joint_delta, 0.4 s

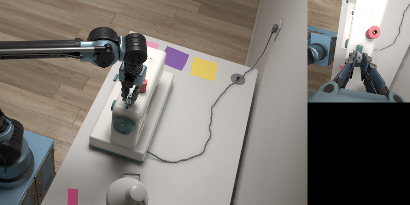R joints -22 -10 85 4 88 -69, 686 192 1091, 0 8 -100, 100 1 0, 19. Camera 917 -823 2343, -9 63 -77, 95 29 13

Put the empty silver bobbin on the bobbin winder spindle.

R499496511500500501481
